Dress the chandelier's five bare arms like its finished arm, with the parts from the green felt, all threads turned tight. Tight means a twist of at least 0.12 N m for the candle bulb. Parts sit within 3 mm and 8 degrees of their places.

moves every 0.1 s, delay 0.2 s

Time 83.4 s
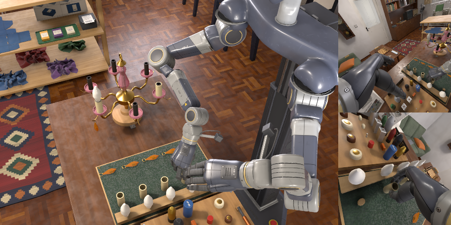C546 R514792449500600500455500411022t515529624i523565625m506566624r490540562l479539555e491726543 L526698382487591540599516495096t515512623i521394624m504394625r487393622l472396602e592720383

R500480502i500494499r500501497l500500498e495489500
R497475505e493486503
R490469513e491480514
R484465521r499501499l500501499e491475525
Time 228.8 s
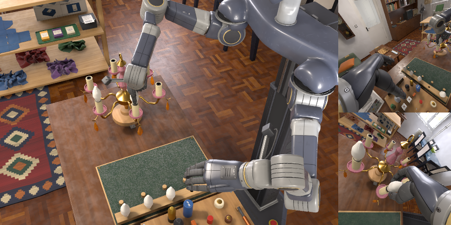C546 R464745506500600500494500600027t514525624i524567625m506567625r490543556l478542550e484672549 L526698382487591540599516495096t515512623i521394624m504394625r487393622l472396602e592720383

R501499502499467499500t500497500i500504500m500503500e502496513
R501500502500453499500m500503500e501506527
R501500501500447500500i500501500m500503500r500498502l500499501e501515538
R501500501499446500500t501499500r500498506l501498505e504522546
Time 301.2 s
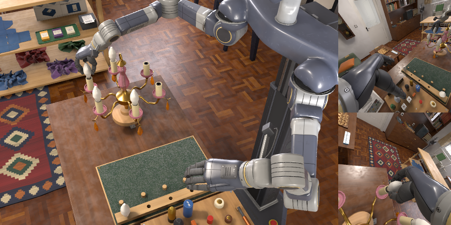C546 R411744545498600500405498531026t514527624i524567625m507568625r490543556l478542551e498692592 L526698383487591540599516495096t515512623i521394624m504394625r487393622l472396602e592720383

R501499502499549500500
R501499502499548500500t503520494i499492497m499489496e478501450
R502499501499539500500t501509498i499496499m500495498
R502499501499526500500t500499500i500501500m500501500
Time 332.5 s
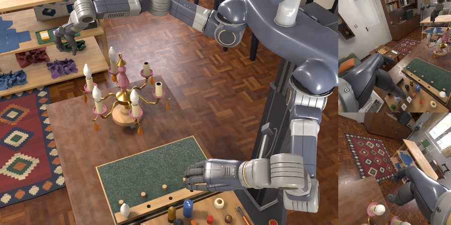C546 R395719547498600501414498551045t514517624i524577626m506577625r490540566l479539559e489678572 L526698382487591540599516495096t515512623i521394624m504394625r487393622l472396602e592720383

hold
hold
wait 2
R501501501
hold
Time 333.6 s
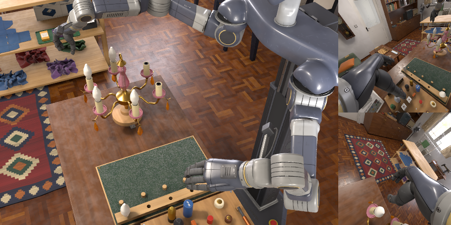C546 R394718548497600501414497551045t514517624i524577626m506577625r490540566l479539559e488678572 L526698383487591540599516495096t515512623i521394624m504394625r487393622l472396602e592720383

Re496516496
Re497515496
hold
hold
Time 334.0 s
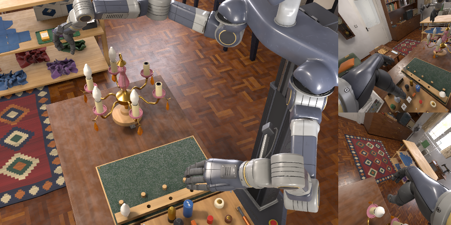C546 R394718547497600501414497551045t514517624i524577626m506577625r490540566l479539559e487682571 L526698383487591540599516495096t515512623i521394624m504394625r487393622l472396602e592720383

hold
hold
B500502498
B499512490
B497527478
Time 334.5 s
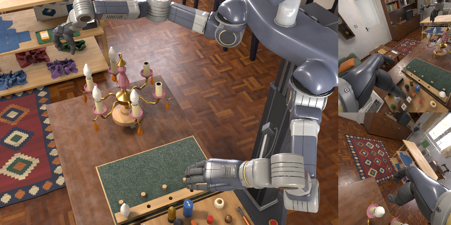C546 R394718548497600501414497551045t514517624i524577626m506577625r490540566l479539559e487684571 L526698383487591540599516495096t515512623i521394624m504394625r487393622l472396602e592720383

R504497497500500500500 B496539467
B496545463
B496544465
B497535472
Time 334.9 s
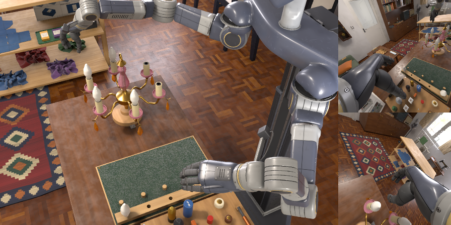C546 R402719553497600500417498556045t514517624i524577626m506577625r490540566l479539559e497684569 L523697380490591540598516488096t515512623i521394624m504394625r487393622l472396602e590721375

B498519484
hold
hold
hold
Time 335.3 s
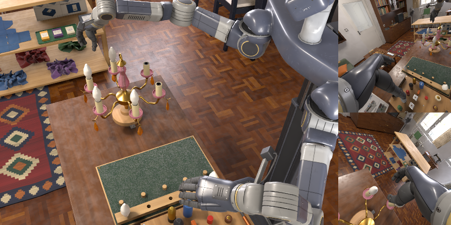C546 R416717553497600502422497562045t514517624i524577626m506577625r490540566l479539559e510684564 L523698370493590542597517480096t515512623i521394624m504394625r487393622l472396602e586720363

hold
hold
hold
hold
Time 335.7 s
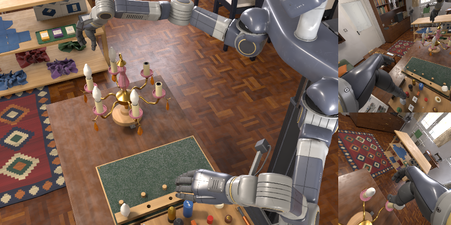C546 R414719556497600500422498563045t514517624i524577626m506577625r490540566l479539559e510684565 L521697374493591541597516480096t515512623i521394624m504394625r487393622l472396602e586720363

hold
hold
hold
R504497494i500501500m500501500
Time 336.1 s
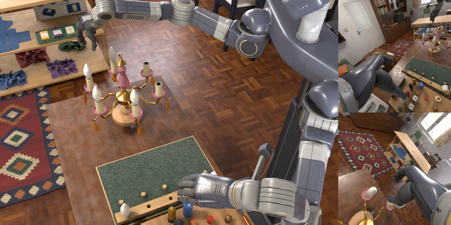C546 R415718555497600501422497563045t514517624i524577626m506577625r490540566l479539559e510684565 L522698372493591542597516480096t515512623i521394624m504394625r487393622l472396602e587720363

R506496486
R509498474500498500500
R512502464500495500500
R514506456500492500500e497503496
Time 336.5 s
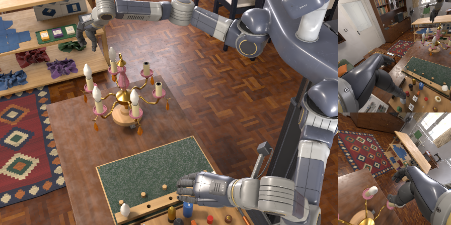C546 R416717552497600501422497563045t514517624i524577626m506577625r490540566l479539559e510684564 L522698373493591541597516480096t515512623i521394624m504394625r487393622l472396602e586720363

R516508452500491500500e496503494
R517509451500490499500e496504492
R516510451499488499500
R515510451499488500500
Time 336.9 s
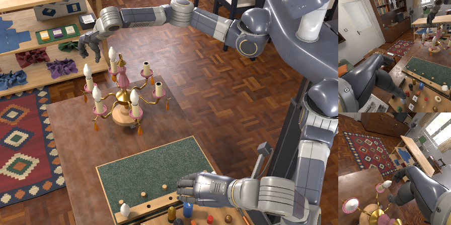C546 R421720534497600501416497554046t514517624i524577626m506577625r490540566l479539559e510686564 L522698373493591541597516480096t515512623i521394624m504394625r487393622l472396602e586720363

R516511451500488500500
R516512452500488499500e493505485
R516513452500487499500e493504484
R516515452500487500500e493508483
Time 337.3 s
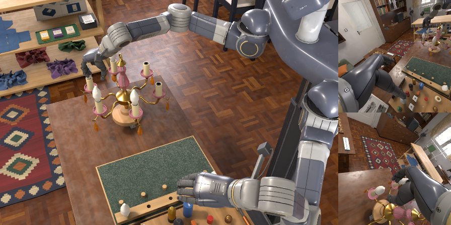C546 R428725511497600500407497538046t514517624i524577626m506577625r490540566l479539559e507689559 L522698372493591542597516480096t515512623i521394624m504394625r487393622l472396602e586721363

R515516453499487500500e493510482
R515517453499486499500e493511479
R515518454500486499500e493509477
R515519454500487500500e494510476
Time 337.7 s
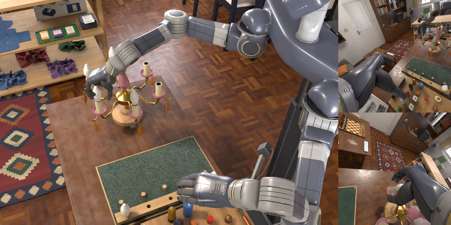C546 R435732490498600500402498518046t514517624i524577626m506577625r490540566l479539559e504692552 L522698372493591542597516480096t515512623i521394624m504394625r487393622l472396602e586721363

R515520455500487500500e495510476
R514520455500487500500
R514521456499487500500
R515522456499487500500
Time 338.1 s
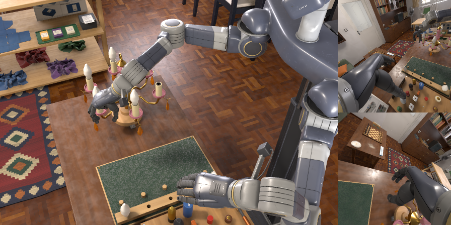C546 R442740468499600500400499497046t514517624i524577626m506577625r490540566l479539559e502696542 L522698372493591542597516480096t515512623i521394624m504394625r487393622l472396602e586720363

R514523457500487500500e499510471
R514524457500487500500e500508469
R514525457499487500500e502512469
R514525457499488500500e504513466
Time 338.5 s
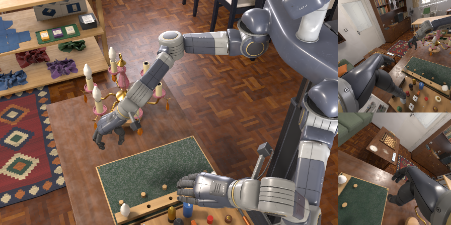C546 R448751448499600500403500477046t514517624i524577626m506577625r490540566l479539559e501701530 L522698372493591541597516480096t515512623i521394624m504394625r487393622l472396602e586721363

R514526458500489500500e507513465
R514527459500489500500e509513464
R513527460499489501500e511513464
R512527465499491501500e513513466
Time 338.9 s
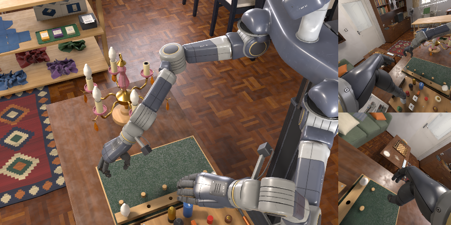C546 R454763428500600500409500459046t514517624i524577626m506577625r490540566l479539559e503706515 L522698372493591542597516480096t515512623i521394624m504394625r487393622l472396602e586720363

R510526471499493500500e514511468
R506521482500496500500
R503514493
R502506499
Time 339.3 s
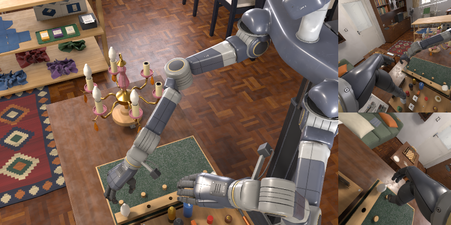C546 R459775412500600500415500447046t514517624i524577626m506577625r490540566l479539559e508711500 L522698372493591542597516480096t515512623i521394624m504394625r487393622l472396602e586720363

hold
hold
hold
hold
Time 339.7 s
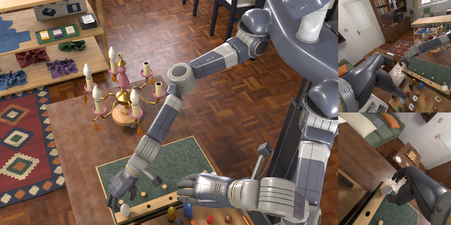C546 R460779409500600500416500446046t514517624i524577626m506577625r490540566l479539559e510713497 L522698372493591542597516480096t515512623i521394624m504394625r487393622l472396602e586720363

hold
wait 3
R501505502
R501513502
R502522502
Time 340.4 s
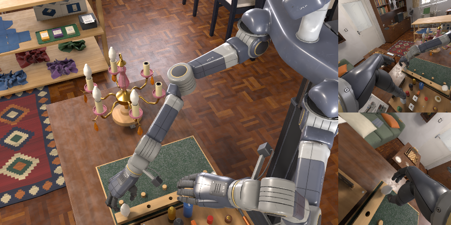C546 R460779409500600500416500446046t514517624i524577626m506577625r490540566l479539559e510713497 L522698372493591542597516480096t515512623i521394624m504394625r487393622l472396602e586720363

R501527502t501504501i500495500m500496500
R501523502t501512501i500488500m500488500
R501516502t501502500i500497500m500497500
R502508502t500507499i499497499m500497499r500501499
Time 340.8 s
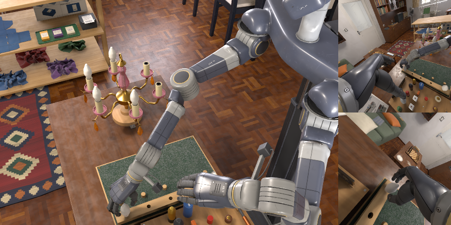C546 R460790410500600501416501446041t515519625i524575626m506575625r490540566l479539559e513717494 L522698372493591542597516480096t515512623i521394624m504394625r487393622l472396602e586720363

Rt501511497i499494498m500495498r500500497l500500498
Rt501516496i499491498m500491497l500500497
Rm500492498r500500497
Rt501513497r500500497l501501497
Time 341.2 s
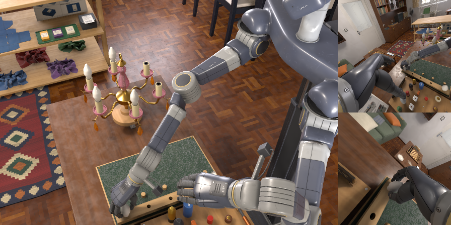C546 R460793410500600500416500446028t515526624i524569625m507570625r490540564l479539558e515720493 L522698372493591542597516480096t515512623i521394624m504394625r487393622l472396602e586720363

Rr500500497
R501497501r500500497l500501498
R501492501r500500497l500500498
R501486502499499500500
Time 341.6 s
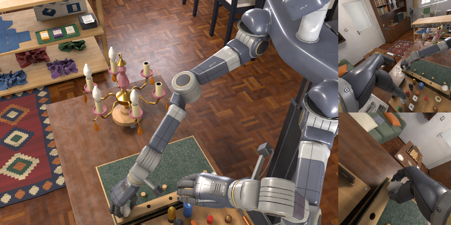C546 R460793410500600500416500446027t515526624i524568625m507569625r491540561l479540555e515720493 L522698372493591542597516480096t515512623i521394624m504394625r487393622l472396602e586720363

R503479505r499501498l500501498
R506473509e487488518
R513471520500496500500
R521472531501491500500i499494499r500501499l500501499
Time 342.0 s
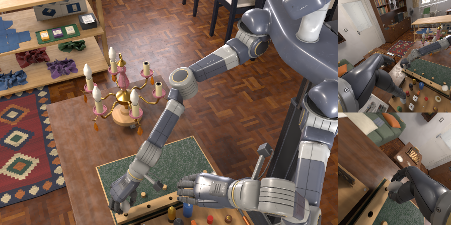C546 R461786411500600499416500445027t515526624i524568625m507569625r490540558l479541552e512718497 L522698372493591542597516480096t515512623i521394624m504394625r487393622l472396602e586720363

R526475538501487500500
R528477542500485500500e490495556
R529479543500483499500r500501499e495494556
R530482544501482499500e500494552
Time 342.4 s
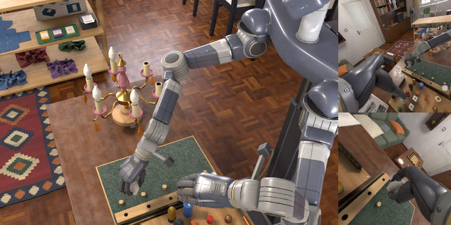C546 R469774424499600500425499433028t515526624i524568625m507569625r490541557l478542551e505714516 L522698372493591542597516480096t515512623i521394624m504394625r487393622l472396602e586721363

R529483544501482499500e505494552
R528483545500481499500e509494551
R526483545500480499500e512492549
R523484546501481499500
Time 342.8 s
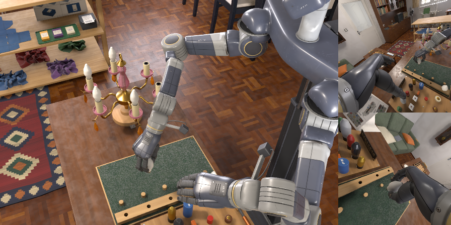C546 R482766443499600500446499416028t515526624i524568625m507569625r490542556l478542551e504711541 L522698372493591542597516480096t515512623i521394624m504394625r487393622l472396602e586720363

R519484547501481499500
R516483547500480499500
R512483547500480499500
R509483548500481499500
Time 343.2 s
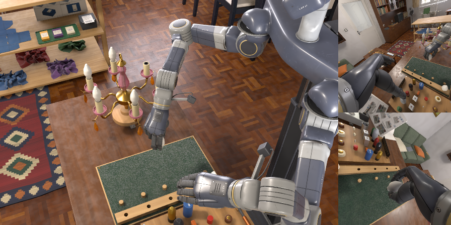C546 R491759464499600500472500404028t515526624i524568625m507569625r490542556l478542551e511708564 L522698372493591542597516480096t515512623i521394624m504394625r487393622l472396602e586720363

R506483549500481499500e525498529
R503483550500481499500e523497524
R499482551500481499500e520498519
R496482551500481500500e516497514
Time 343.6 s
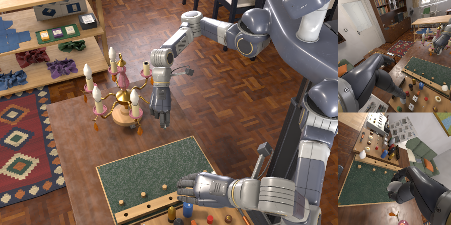C546 R494751485499600500501500400028t515526624i524568625m507569625r490542556l478542551e523708580 L522698372493591542597516480096t515512623i521394624m504394625r487393622l472396602e586720363

R493483552501481500500e512496510
R492484552501482499500e508494507
R491485552500483499500e505489506
R491486552500483499500e504490505
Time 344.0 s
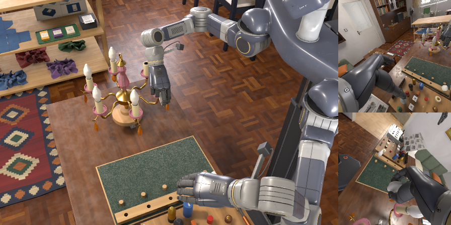C546 R492744508499600500529500404028t515526624i524568625m507569625r490542556l478542551e531707587 L522698372493591542597516480096t515512623i521394624m504394625r487393622l472396602e586720363

R492488548500485500500e502491503
R493492543500488500500e501492502
R495498531500492500500e500494501
R497503518e500500500
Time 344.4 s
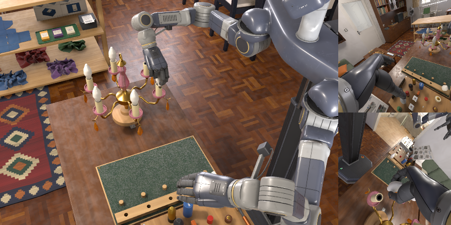C546 R488739530499600499550500414028t515526624i524568625m507569625r490542556l478542551e535703590 L522698373493591542597516480096t515512623i521394624m504394625r487393622l472396602e586720363

R499503508e499502499
R500501502e498499499
R501500500501500500500e496498498
hold
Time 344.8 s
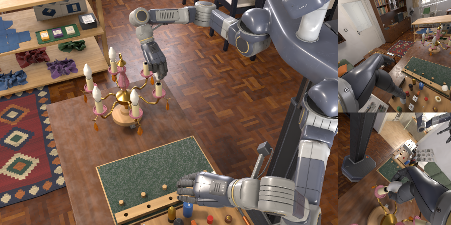C546 R487740537500600499555499416028t515526624i524568625m507569625r490542556l478542551e536702591 L522698373493591541597516480096t515512623i521394624m504394625r487393622l472396602e586720363

hold
R501502499
R501504498501500501500
R501504499
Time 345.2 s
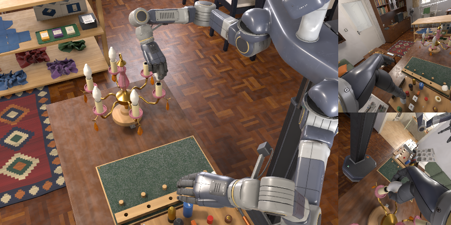C546 R487740537500600500555500416028t515526624i524568625m507569625r490542556l478542551e535702591 L522698373493591541597516480096t515512623i521394624m504394625r487393622l472396602e586720363

R501504500
R501504500
R501504500
R501504500
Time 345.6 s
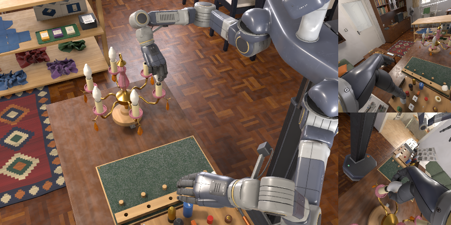C546 R487742537499600501555501416028t515526624i524568625m507569625r490542556l478542551e535703591 L522698373493591541597516480096t515512623i521394624m504394625r487393622l472396602e586720363

R501504500
hold
hold
hold
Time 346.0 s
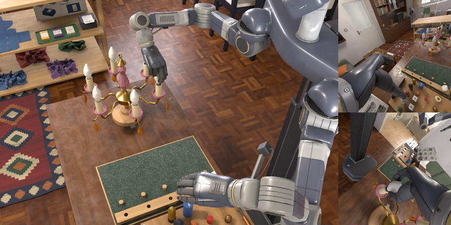C546 R487744537499600501555501416027t515526624i524568625m507569625r490542556l478542551e535704591 L522698373493591541597516480096t515512623i521394624m504394625r487393622l472396602e586720363

R501500500500508500500t500516496i499492498m499493498r500501500
R502500500500519500500t501521494i499490498m499490497e514502508
R502500500500534501500t501522493
R501500500499547501500t502523493i499489498m500489497e540508517
R501500500499553501500i499489497
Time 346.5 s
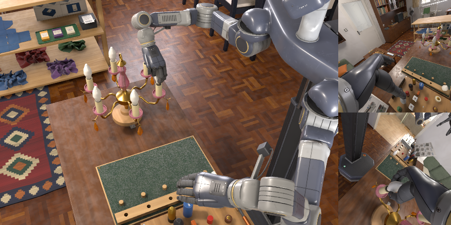C546 R487744537499600501543501410027t515526624i524568625m506568625r490543556l478542551e539705593 L521698373493591542597516480096t515512623i521394624m504394625r487393622l472396602e586720363

R501500500499554501500e544501513
R501500500499551501500m499489496
R501500500499548501500
R500500500499545500500
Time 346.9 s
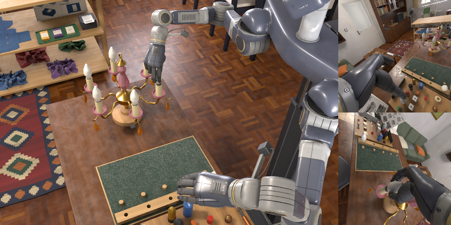C546 R487744536499600501467501406026t515526624i524567625m507568625r490543556l478542551e558707600 L522698373493591541597516480096t515512623i521394624m504394625r487393622l472396602e586720363

R500500500499543500500
R501500500500542500500
R501500500500541500500
R500500501500541501500
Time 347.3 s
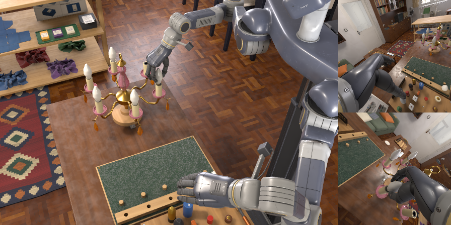C546 R487744536500600501414500449026t515526624i524567625m506568625r490543556l478542551e566702602 L522698372493591542597516480096t515512623i521394624m504394625r487393622l472396602e586720363

R501500501500544501500
R500500501500549501500
R500500501499552501500
R500500501499553501500e439492470
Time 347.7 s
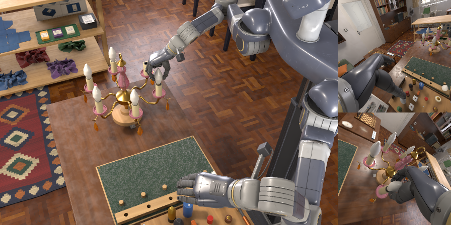C546 R487744536500600501401500511026t515527624i525567625m506568625r490543556l478542551e555700600 L522698372493591542597516480096t515512623i521394624m504394625r487393622l472396602e586720363

R501500501500547500500t502513497i499494499m500494498e448472470
R501500502501534500500t500501500i500499500m500499500e466469477
R501499502500516500500t500499500i500501500m500501500e486472489
R501500502500497499500t500498500i500503500m500503500e502468500
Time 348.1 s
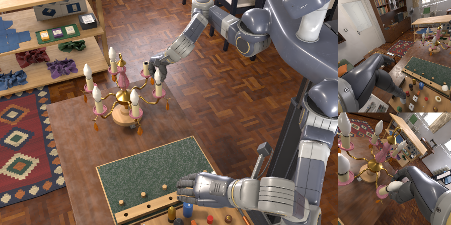C546 R487744536499600500436499577026t515527624i525567625m506568625r490543556l478542551e531695589 L521698372493591541597516480096t515512623i521394624m504394625r487393622l472396602e586721363

R502500502500478499500t500497500i500504500m500504500e518471509
R502499501500461499500i500504500m500503500
R501499500500451499500
R501499500500449500500t500499500r500499502l500498502
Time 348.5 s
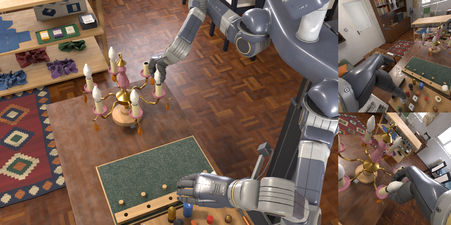C546 R487744536499600501435499576033t515523624i525570625m506571625r490543556l478542551e531682588 L522698372493591542597516480096t515512623i521394624m504394625r487393622l472396602e586721363

R501499500500451500500t500499500i499501500r500498506l500499503
R501499500499456500500r500499505l501498506e547503513
R501499500499460500500m500501500r500499503
R500499500499462500500r500500502l500500503
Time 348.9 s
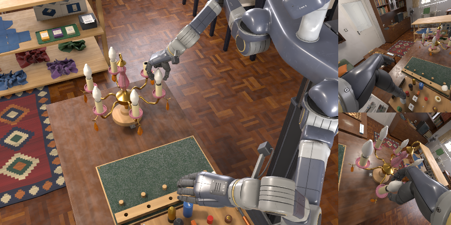C546 R487744536500600502401500512036t515521624i524573625m506573625r490542559l478541553e554683600 L522698373493591541597516480096t515512623i521394624m504394625r487393622l472396602e586720363

R500499500499464501500r500500502l500500502
R500498501499465501500l500500502
R500498501499464501500r500500502e498536501
R500499501500460500500e487553498
